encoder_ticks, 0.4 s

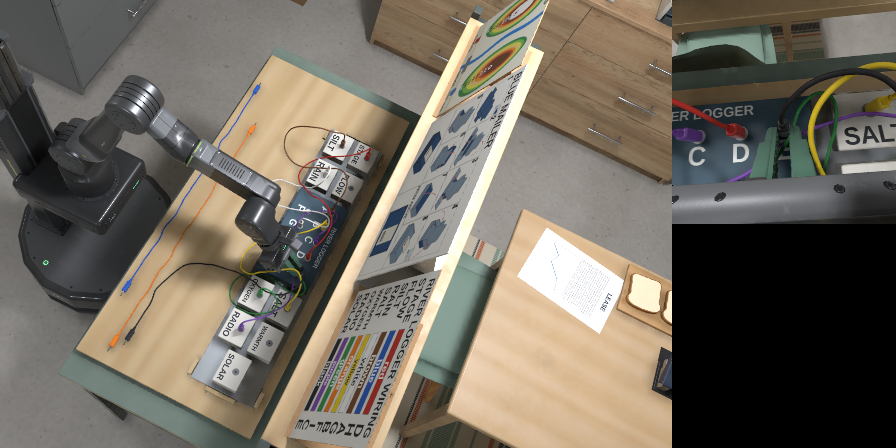R joints -1 38 67 -1 40 2, 751 -60 74, 58 -1 -82, -1 -100 0, 11. Torso joints 305. Base. Camera 859 -644 1667, -4 43 -90, 90 41 16
2041,2478,2807,2036,2505,2070,11,305,0,0,2048

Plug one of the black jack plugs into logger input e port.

2041,2477,2807,2036,2507,2070,30,305,0,0,2048
